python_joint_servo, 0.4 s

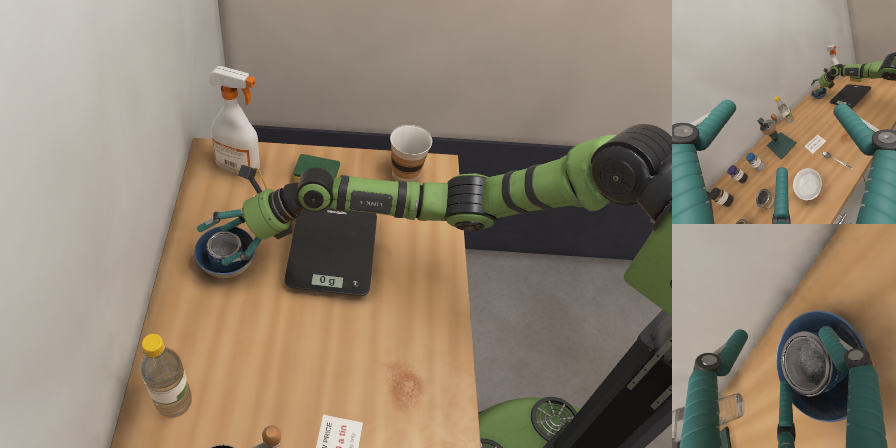R joints 9 38 39 59 -140 37 9, 462 -734 75, 68 -47 -56, -73 -55 -41, 80. L joints 43 24 -4 116 -80 78 -21, 453 54 474, 16 -98 -10, -99 -16 2, 102. Torso joints 887. Camera 838 -26 1120, -43 -44 -79, -75 67 4
right.servo_j([0.155, 0.660, 0.672, 1.028, -2.451, 0.652, 0.151])
right.gripper.move(0.080)
left.servo_j([0.747, 0.425, -0.077, 2.021, -1.403, 1.356, -0.360])
left.gripper.move(0.102)
torso.move(0.887)

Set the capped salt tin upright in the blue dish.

right.servo_j([0.154, 0.660, 0.673, 1.031, -2.451, 0.654, 0.152])
right.gripper.move(0.090)
